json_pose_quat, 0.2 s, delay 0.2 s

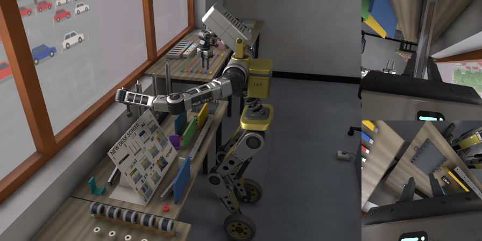R 320 -300 280, 0 0 -100, -81 59 0, 34. L 558 233 247, -1 -82 -57, 100 -1 0, 26. Base. Camera -208 1697 1055, 29 -82 -50, -95 -31 -4
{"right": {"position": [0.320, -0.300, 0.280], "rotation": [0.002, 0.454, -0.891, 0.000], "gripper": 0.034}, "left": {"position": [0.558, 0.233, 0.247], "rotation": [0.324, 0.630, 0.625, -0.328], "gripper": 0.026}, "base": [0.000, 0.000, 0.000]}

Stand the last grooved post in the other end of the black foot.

{"right": {"position": [0.319, -0.300, 0.280]}, "left": {"position": [0.558, 0.232, 0.218], "rotation": [0.326, 0.629, 0.624, -0.329], "gripper": 0.000}}
